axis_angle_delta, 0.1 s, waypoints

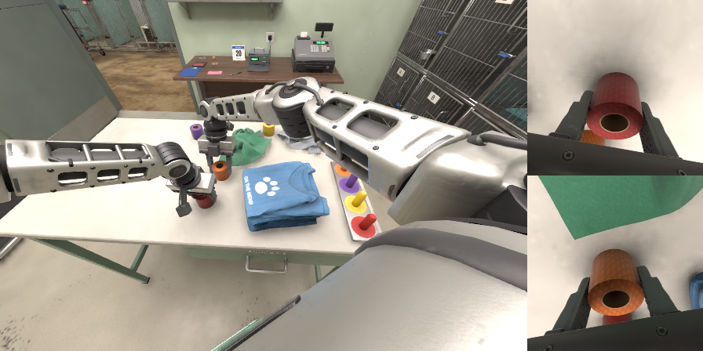R 555 -107 869, -20 15 -97, -58 -82 0, 52. L 474 -25 869, 20 -14 -97, 57 82 0, 52. Base. Head -29 49. Camera 109 -37 1325, 58 -32 -75, -48 -88 0

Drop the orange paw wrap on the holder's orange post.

right position: 0.0 0.0 1.2; rotation: -0.90 0.44 0.03 0.4; gripper: 4.9
left position: -0.1 0.0 1.1; rotation: -0.93 -0.26 0.26 0.2; gripper: 4.8
base: 0.0 0.0 0.0
head: 0.1 0.0
